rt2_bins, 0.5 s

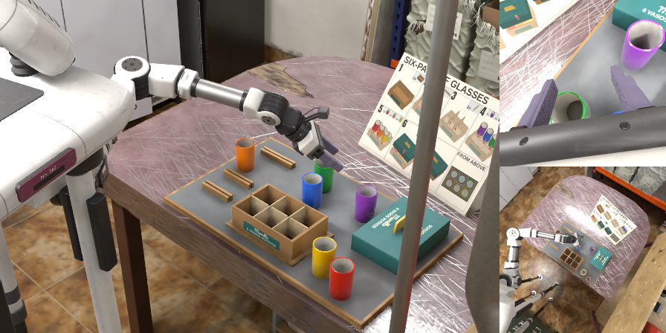R 774 -384 138, 40 -61 -69, -83 -55 0, 68. Base. Camera -666 -967 1175, 71 41 -57, 50 -87 -1

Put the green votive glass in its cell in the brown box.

0 123 166 131 115 121 171 97 128 128 128
